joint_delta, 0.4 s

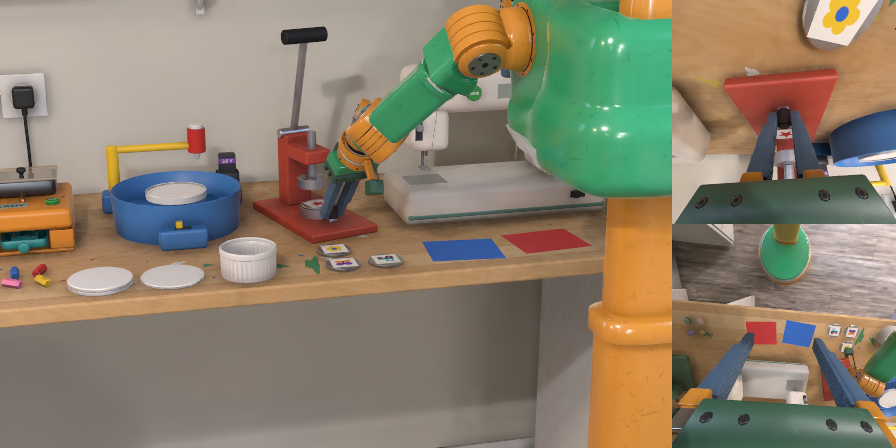R joints 122 5 -85 92 -57 96 -90, 281 21 1079, -1 0 -100, 0 100 0, 80. L joints 40 29 -38 64 22 -58 39, 538 279 800, 55 17 -82, -29 96 0, 17. Torso joints 797. Camera -1283 662 1371, 93 -20 -31, -21 -98 -1

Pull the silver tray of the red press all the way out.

R502502502507501498505500 L364579518752461415600483
